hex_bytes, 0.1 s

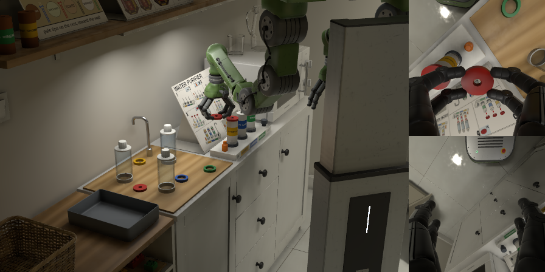R 474 717 2096, 0 100 0, -96 0 -27, 126, tips 18 -74 147, 18 74 147, -18 74 147, -18 -74 147. L 43 790 2129, -1 100 0, -92 -1 -39, 34, tips 19 26 130, 18 -24 131, -18 -23 130, -18 24 130. Base. Camera 1749, 0 38 93, 100 1 0

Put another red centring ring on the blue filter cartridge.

80080080080080080000080080080080080080080080080080080080077C6E47EC806802822D92800800800800800800800800800800800800800800800
